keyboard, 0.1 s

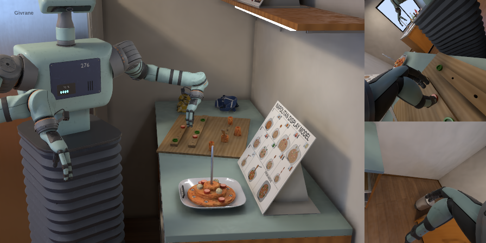R -337 535 1162, 0 100 0, 59 0 -81, 81, tips 13 -10 103, 18 89 104, 3 90 105. L 42 664 1955, 1 100 -1, 26 1 97, 30, tips 12 -18 105, 18 -61 105, 4 -61 105. Base. Camera 752, 0 32 95, 100 0 0

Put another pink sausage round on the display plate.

L> a6 f1 w24 q1 x1
